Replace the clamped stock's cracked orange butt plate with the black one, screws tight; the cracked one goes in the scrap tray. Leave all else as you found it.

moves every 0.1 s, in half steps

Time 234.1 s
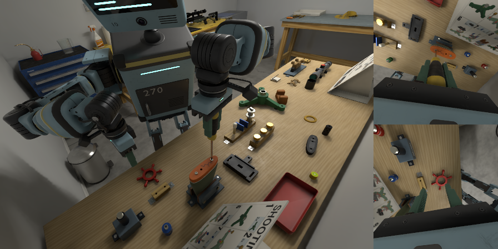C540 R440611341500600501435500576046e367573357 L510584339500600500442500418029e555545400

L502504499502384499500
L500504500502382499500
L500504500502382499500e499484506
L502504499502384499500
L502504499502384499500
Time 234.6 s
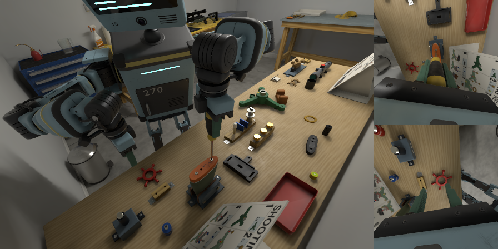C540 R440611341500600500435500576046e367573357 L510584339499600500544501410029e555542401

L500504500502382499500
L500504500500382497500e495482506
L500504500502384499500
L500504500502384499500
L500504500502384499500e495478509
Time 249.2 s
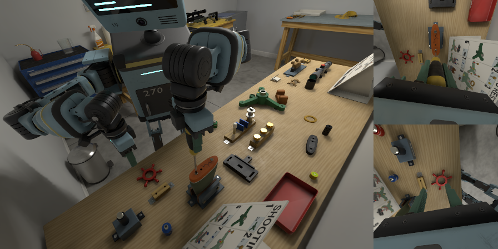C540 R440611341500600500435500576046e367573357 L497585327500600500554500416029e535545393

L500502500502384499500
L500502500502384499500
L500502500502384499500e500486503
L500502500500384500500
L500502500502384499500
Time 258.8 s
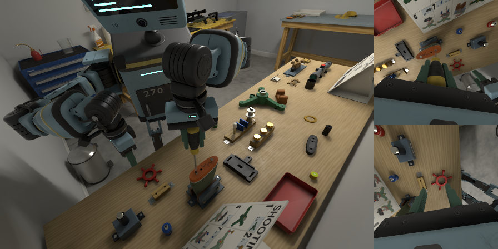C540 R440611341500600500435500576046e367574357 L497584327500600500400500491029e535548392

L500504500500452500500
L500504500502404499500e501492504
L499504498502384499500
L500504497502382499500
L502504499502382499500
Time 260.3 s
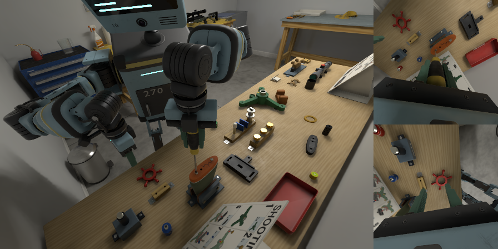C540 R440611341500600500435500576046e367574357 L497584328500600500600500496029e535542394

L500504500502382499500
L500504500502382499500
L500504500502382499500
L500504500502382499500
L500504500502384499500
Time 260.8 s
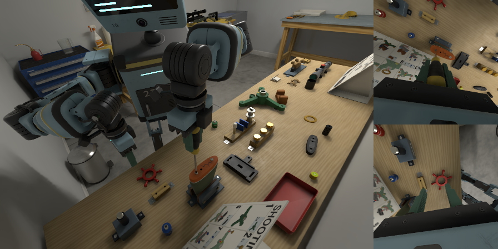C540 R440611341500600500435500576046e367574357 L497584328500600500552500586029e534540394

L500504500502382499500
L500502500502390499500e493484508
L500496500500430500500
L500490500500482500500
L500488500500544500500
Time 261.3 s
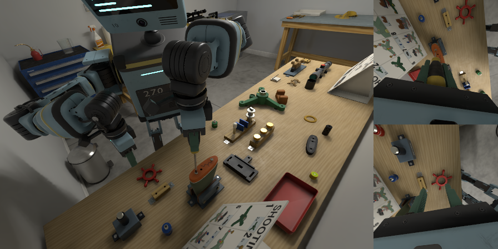C540 R440611341500600500435500576046e367574357 L497583328500600500498500600029e533537395

L500492500500590500500
L500500500499610498500
L500502500497614500500
L500500500498616501500
L502500499500616500500
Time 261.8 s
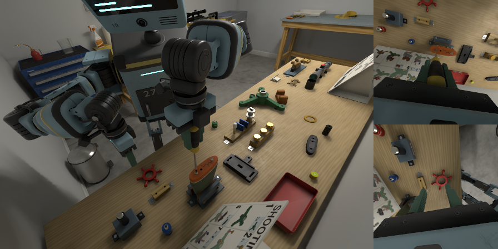C540 R440611341500600500435500576046e367574357 L497583328500600500584500554029e534540394

L502500499500616500500
L499500498498616501500
L500500500498614501500
L500500500497614500500
L500500500497616500500
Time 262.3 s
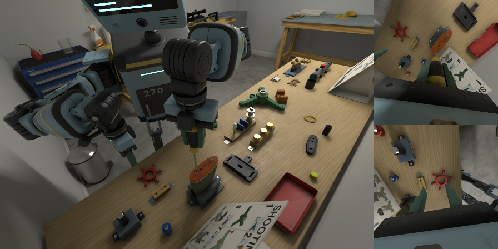C540 R440611341500600500435500576046e367574357 L497583327500600499588500452029e534543393

L500500500500616500500
L500500500500614500500
L500500500500616500500
L500500500500616500500e500500503
L500500500498616501500
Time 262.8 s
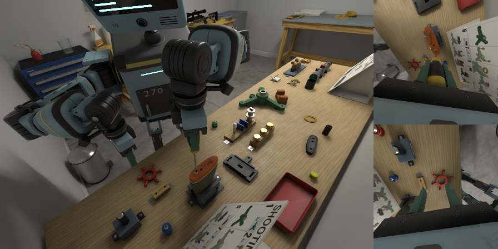C540 R440611341500600501435500576046e367574357 L497583327500600500500500400029e534545393

L499498498498616501500
L500500500500616500500
L498500501500616500500
L498502501498616501500
L500508500498616501500
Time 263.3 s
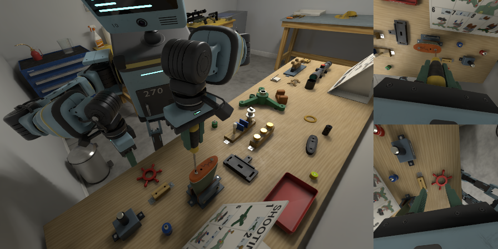C540 R440611341500600500435500576046e367574357 L496583327500600500412500452029e534546392

L502512499499606498500
L500508500500568500500
L500506500
L500504500500504500500
hold
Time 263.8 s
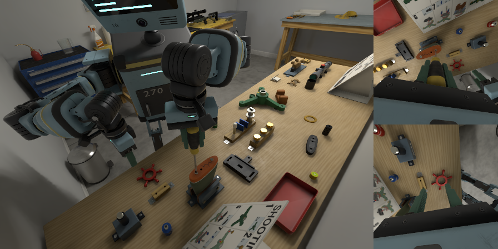C540 R440611341500600500435500576046e367574357 L497584327500600500400500492029e535548392

L500504500500492500500
L500504500500452500500
L502504499502408499500
L502504499502386499500
L502504499502382499500
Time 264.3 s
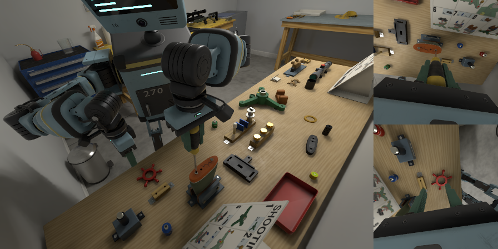C540 R440611341500600500435500576046e367574357 L497584327500600500426500433029e535547392

L502504499500382500500
L502504499500382500500e502488503
L502504499502382499500
L502504499502382499500
L500504500502382499500
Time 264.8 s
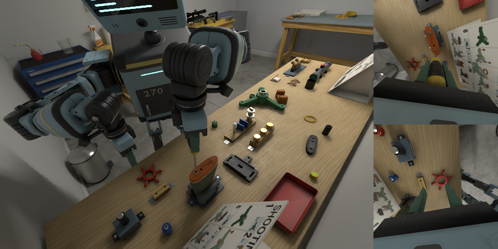C540 R440611341500600500435500576046e367574357 L497584327500600500524500403029e535545393

L500504500502382499500
L500504500502382499500
L500504500502382499500
L500504500502382499500
L502504499502382499500
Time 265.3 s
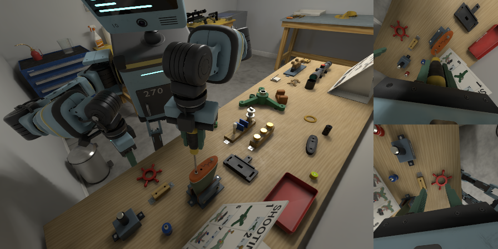C540 R440611341500600500435500576046e367574357 L497584327500600500597500475029e535543393

L500504500502382499500
L500504500502382499500
L500504500502382499500
L500504500502382499500e495484506
L500504500502382499500
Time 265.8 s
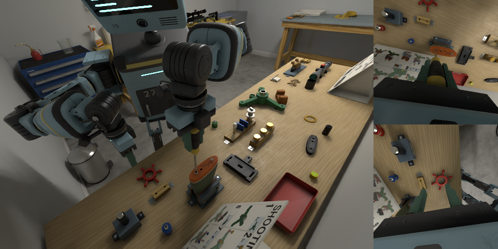C540 R440611341500600501435500576046e367574357 L497584328500600500569500572029e534541394

L500504500502382499500
L500504500502382499500
L500502500502390499500
L500496500502430499500
L500490500500480500500
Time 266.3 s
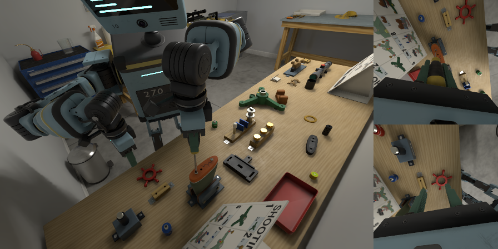C540 R440611341500600500435500576046e367574357 L497584328500600500493500600029e533538395

L500488500500542500500
L500494500500590500500
L500500500500612500500
L502500499497614500500
L502500499497614500500
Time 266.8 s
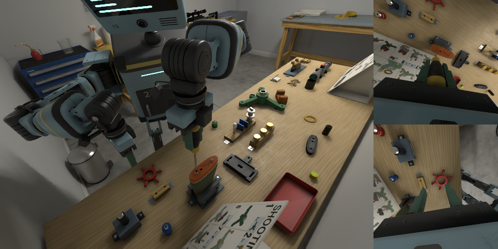C540 R440611341500600500435500576046e367574357 L497582327500600500571500571029e533540394

L500500500498616501500
L500500500500616500500
L500500500500616500500
L500500500498616501500
L500500500498616501500e500502497
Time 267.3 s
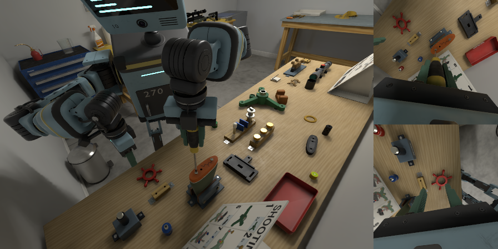C540 R440611341500600500435500576046e367574357 L497582327500600500596500472029e534543393

L500500500498614501500
L499500498498616501500
L500502500499616498500
L500500500499614498500
L500500500500614500500
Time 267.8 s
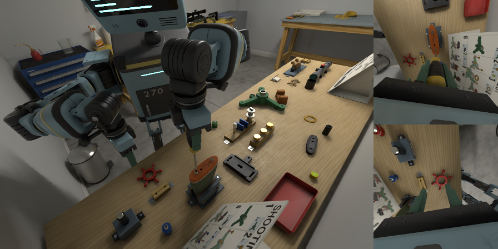C540 R440611341500600500435500576046e367574357 L497582327500600500521500402029e534544393

L500500500500616500500
L498500501498616501500
L498500501498616501500
L500500500500616500500
L500500500500614500500
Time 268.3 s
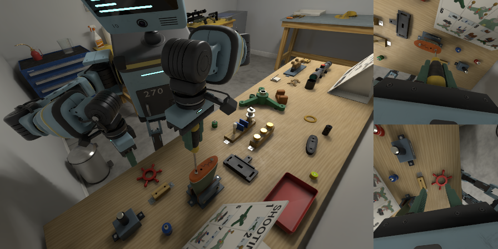C540 R440611341500600500435500576046e367574357 L497582327500600500424500435029e534546392

L500508500500616500500
L500512500500608500500
L500510500500568500500
hold
hold
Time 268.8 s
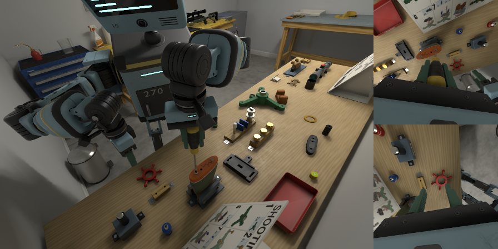C540 R440611341500600500435500576046e367574357 L497584327500600500400500491029e534548391

L500504500500500500500
hold
hold
L500504500500450500500e501492502
L500504500500404500500
L502504499502384499500
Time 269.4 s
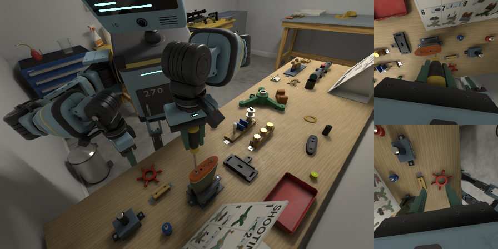C540 R440611341500600500435500576046e367573357 L497584328500600500409500459029e535547392

L502504499503384500500
L502504499502384499500
L500504500502382499500
L502504499502382499500
L502504499502384499500
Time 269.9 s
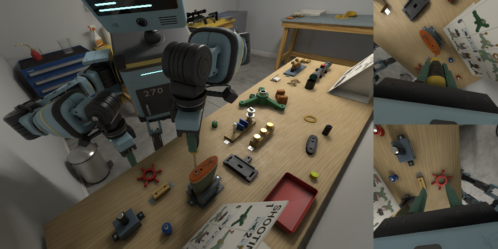C540 R440611341500600500435500576046e367574357 L497584327500600500492500400029e534546392

L502504499502384499500
L500504500502384499500
L500504500502382499500e504488505
L500504500502382499500
L500504500502384499500
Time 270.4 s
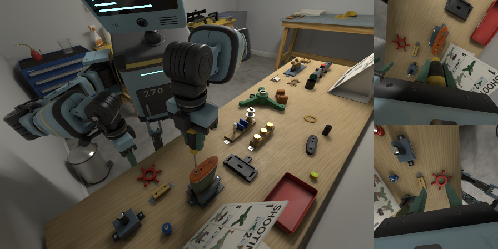C540 R440611341500600500435500576046e367574357 L497584327499600500584501446029e534544393

L500504500502384499500
L500504500502384499500
L500504500502384499500
L500504500502382499500
L500504500502382499500
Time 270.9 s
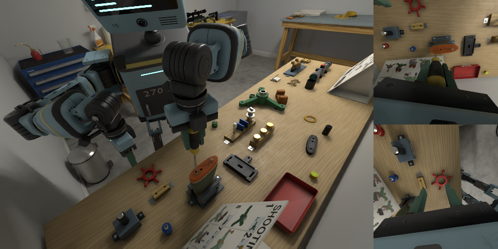C540 R440611341500600500435500576046e367574357 L497584328500600500588500548029e534541394

L500504500502384499500
L500504500502384499500
L500502500502384499500e493482508
L500502500502390499500
L500496500502430499500
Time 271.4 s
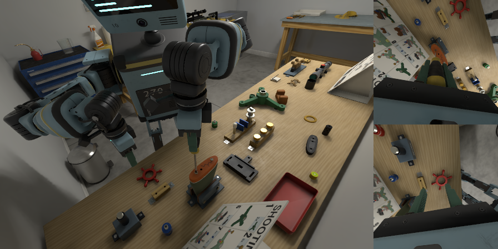C540 R440611341500600500435500576046e367574357 L497584328500600500502500600029e533538395

L500488500500482500500
L500488500500544500500
L500494500500592500500
L500500500500612500500
L502500499497614500500
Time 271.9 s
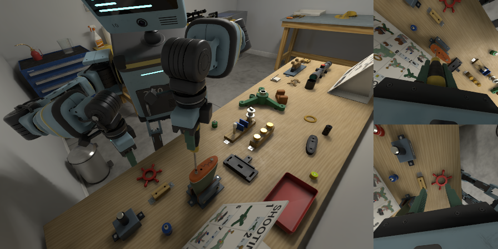C540 R440611341500600500435500576046e367574357 L497582328500600501545499589029e533539395

L502500499497614500500
L500500500498616501500
L500500500500616500500
L500500500500614500500
L500500500498616501500
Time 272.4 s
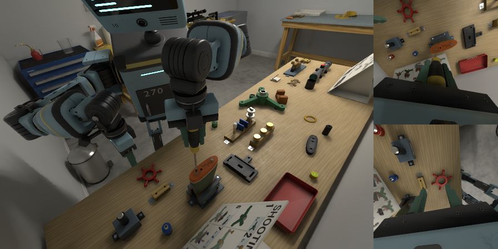C540 R440611341500600500435500576046e367574357 L497582327500600500600500504029e534542394

L500500500498616501500
L502500499498614501500
L499500498500614500500
L500500500499616498500
L498500501498616501500
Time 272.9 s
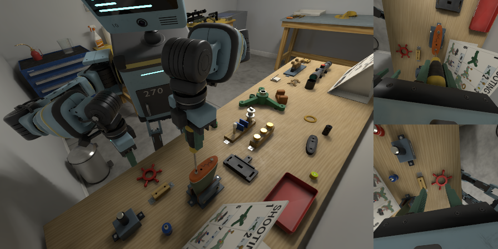C540 R440611341500600500435500576046e367574357 L497582327500600500551500414029e534544393

L500500500498616501500
L500500500500616500500e497502500
L500500500500616500500
L498500501498614501500
L500500500498616501500
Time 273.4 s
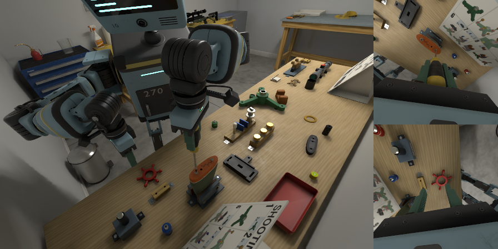C540 R440611341500600500435500576046e367574357 L497582327500600500449500414029e534546392

L500502500500616500500
L500508500499616498500
L498512501497606500500
L500508500500568500500
L500506500500526500500
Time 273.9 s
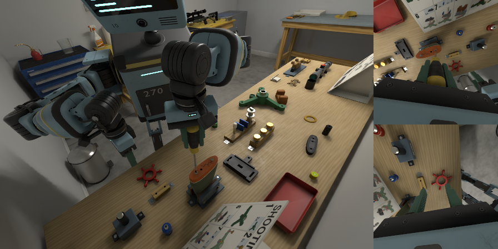C540 R440611341500600500435500576046e367574357 L497583327500600500401500489029e535548392

hold
hold
L502504499500450500500
L502502499503402500500
L502502499503382500500
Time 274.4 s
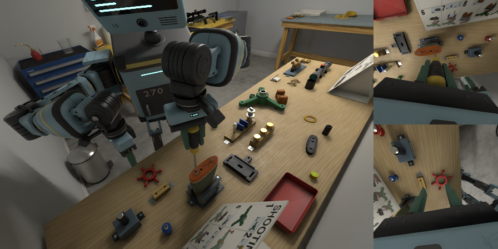C540 R440611341500600500435500576046e367574357 L497584327500600500409500459029e535548392

L500502500502380499500e498486504
L500502500502380499500
L500502500502382499500
L500502500502382499500
L500502500502382499500
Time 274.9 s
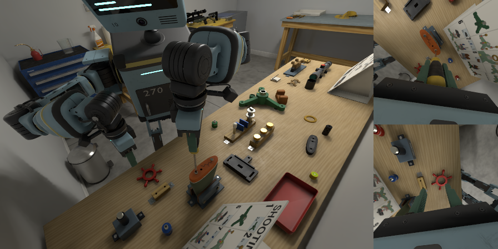C540 R440611341500600501435500576046e367573357 L497584327500600500496500400029e534545392

L502502499500382500500
L502502499500382500500
L502502499502382499500
L500502500502382499500
L500502500502382499500
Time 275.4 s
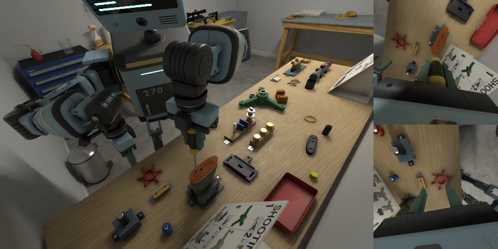C540 R440611341500600500435500576046e367573357 L497584327499600500587501450029e534544393

L500502500502382499500
L500502500502382499500
L500502500502384499500
Re499500498 L500502500502384499500e499484506
L500502500502390499500
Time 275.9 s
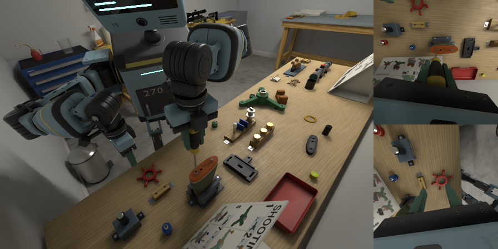C540 R440611341500600500435500576046e367573357 L497584327499600500585500553029e534541394

L500502500502430499500
L500502500500474500500
hold
hold
R480500503500504500482 L500494500
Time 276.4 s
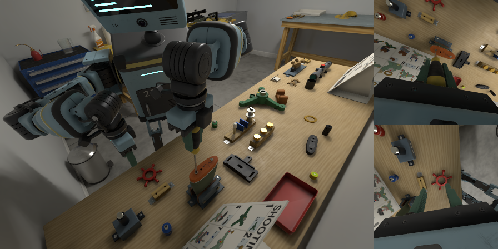C540 R440611341500600500435500576046e367573357 L497584328500600500564500577029e534540394

R454498505500510500500 L500486500
R419496509500518500500 L497472502500496500500
R393496514500524500500 L495466509500486500500
R378496515500528500500 L486472528502458499500
R378496515500528500500 L481486545502432499500
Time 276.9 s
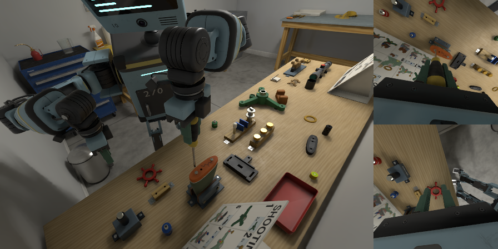C540 R417610344500600500449500586028e347574368 L495578330500600500552500586029e534536396

R378494515500528500500 L483504543500434500500
R377494517501528502500 L487516533500452500500
R377496514501528502500 L493516518503474500500
R377496514501528502500
R377494514500528500500 L500500500500498500500
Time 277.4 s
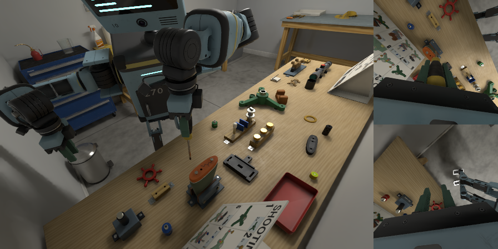C540 R384609348500600500473500596028e325572393 L493580337500600500517500599029e539534399

R377494517500528500500
R378496515501526502500
R385496515501526502500
R412496510501520502500e484496558
R439496506500514500500e491502537
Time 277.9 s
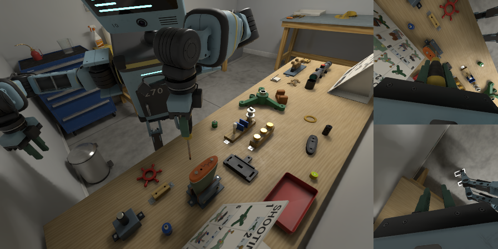C540 R354608353501600500497500600028e316569417 L492580337500600500517500599029e539533399

R471498502 L502500499
R491500502500502503500
hold
hold
hold
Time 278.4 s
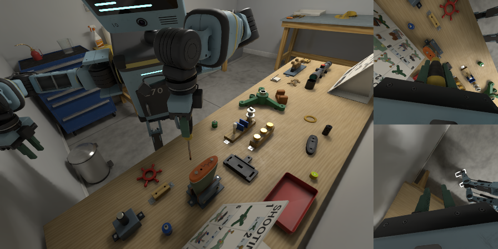C540 R350608353500600500500500600028e316570419 L493580337500600500517500599029e539533399

hold
hold
B500501503
B502505511
B504511523
B505517535
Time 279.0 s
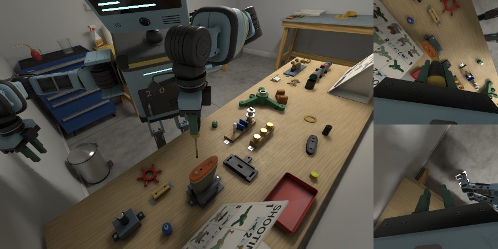C540 R358608348500600500495500600028e319570414 L501580339501600500512500599029e543533401

R507498500500500500500 B506522546
B508527556
B509531564
B509533570
B510536575
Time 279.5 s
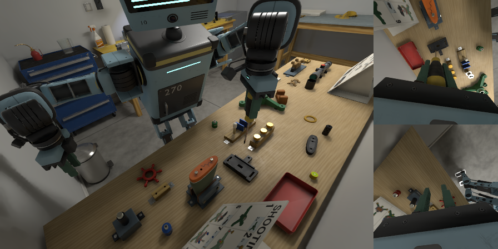C540 R404608330500600500472500596028e348570387 L545580354500600500489500599029e569533423

B510537578
B510537578
B510536576
B509535572
B508532566
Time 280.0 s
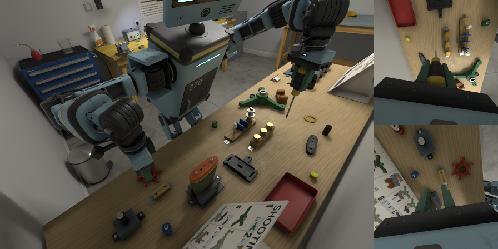C540 R463608324500600500447500585028e394570362 L593580385500600500462500593029e597533459

B508528559
B507523550
B506518540
B504514529
B503508517
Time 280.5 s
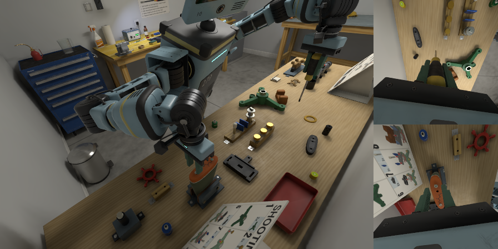C540 R496608327500600500434500575028e425570354 L614580408500600500448500586029e608533484

hold
R498502497
hold
hold
hold
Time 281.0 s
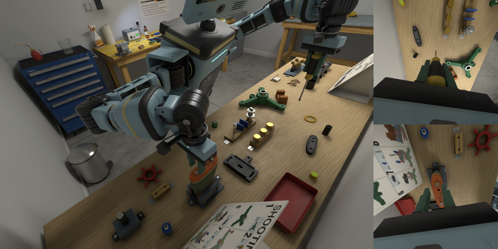C540 R496608327500600500434500575028e427570353 L614580408500600500448500585029e608533485

hold
hold
hold
R497512502
R495524504500502500500
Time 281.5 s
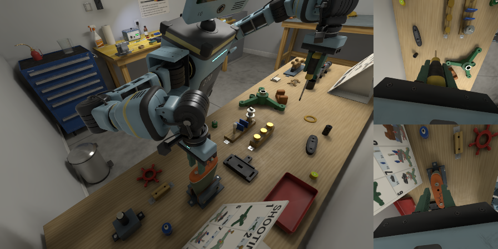C540 R496609327500600500434500575028e427570354 L614580409500600500448500585029e608533485

R495528504
R497526502500502500500
R498522501500502500500
R498516501
R500510500
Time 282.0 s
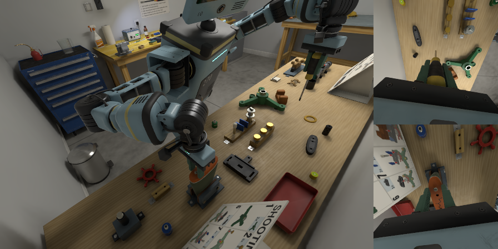C540 R496615328500600500435500576028e425569355 L614580409500600500448500585029e608533485

R500506500
hold
hold
R500500500500500500479
hold
hold
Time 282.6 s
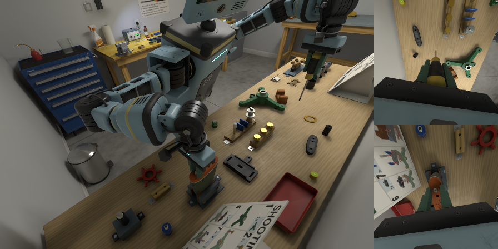C540 R496616328500600500435500576013e425569355 L614580409500600500448500585029e608533485

hold
hold
hold
R500492500500500500497
R500482500500500500497
R500468500500500500497
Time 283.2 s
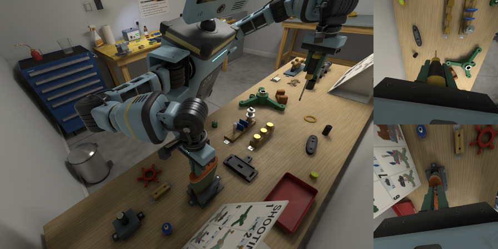C540 R496613328500600500435500576010e425569355 L614580409500600500448500585029e608533485

R503460500500500500497
R515466506500498500500
R534478512500496500500
R571494526500492500500
R602506538500488500500
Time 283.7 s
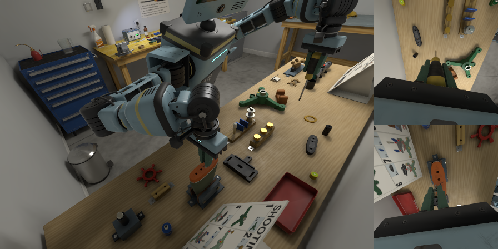C540 R507607332500600500432500573010e432570350 L614580409500600500448500585029e608533485

R621516546500486500500
R625524548500486500500
R625528548500484500500e618512457
R625528548500484500500
R624526546499486498500
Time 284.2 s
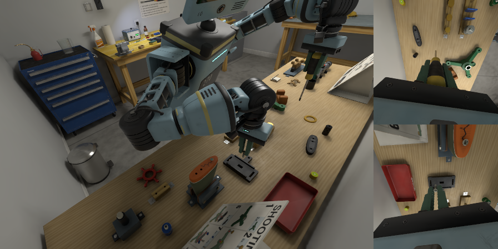C540 R540613344499600500422500563010e462573337 L614580409500600500448500585029e608533485

R625528548502486499500
R627528547502484499500
R625528548499484498500e626512509
R624528546499486498500e624508521
R624526546499486498500e623510532
